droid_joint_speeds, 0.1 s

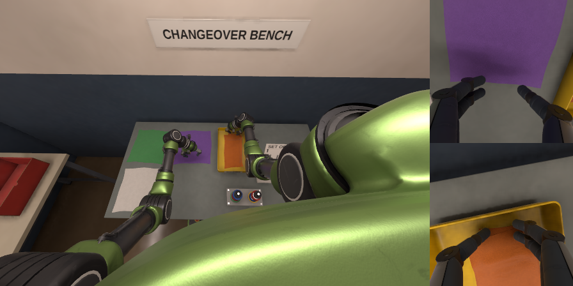R joints 22 16 62 37 -68 81, 577 -375 29, 13 -17 -98, -49 -87 8, 37, tips 0 -27 145, 12 27 147, -12 27 146. L joints -22 15 73 40 -88 89, 495 -26 87, 0 0 -100, -36 -93 0, 54, tips 0 36 146, 12 -35 147, -12 -34 146. Torso joints 820. Base. Head -22 62. Camera 94 -26 957, 43 -17 -88, -37 -93 0

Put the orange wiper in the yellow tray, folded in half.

[-0.01, 0.01, -0.06, 0.01, 0.04, -0.02, 0.75, 0.000, 0.000, 0.000, 0.000, 0.000, 0.000, 0.000, 0.000, 0.000, 0.00, 0.00, 0.00, 0.00, 0.00, 0.00, 0.57, 0.000, 0.000, 0.000, 0.000, 0.000, 0.000, 0.000, 0.000, 0.000, 0.000, 0.000, 0.000, 0.00, 0.00, 0.00]
